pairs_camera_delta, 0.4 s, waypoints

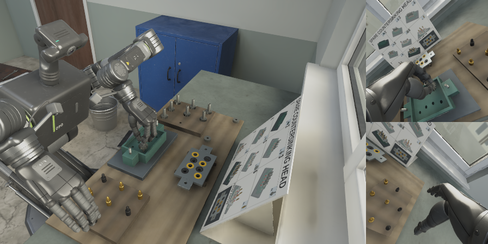R -236 177 526, -5 80 60, 90 29 -32, 96, tips 15 -12 123, 21 106 124, 4 106 125, -13 107 122, -28 104 102. L -131 56 799, -5 82 57, -90 -28 33, 4, tips 15 -36 124, 24 -54 126, 6 -56 125, -10 -41 62, -21 -40 56. Base. Camera 633, 5 -80 -60

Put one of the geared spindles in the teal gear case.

R: position x=+0 y=+0 z=+0 rotation rx=+0.0 ry=+0.0 rz=+0.1 | L: position x=+0 y=+8 z=+6 rotation rx=-0.4 ry=-0.1 rz=+0.2 grip=-4 thumb thumb_x=+0 thumb_y=-3 thumb_z=-1 index index_x=-1 index_y=+2 index_z=-1 middle middle_x=+0 middle_y=+2 middle_z=-1 ring ring_x=+0 ring_y=+0 ring_z=+0 little little_x=+0 little_y=+0 little_z=+0 | base forward=+0 left=+0 turn_left=+0.0
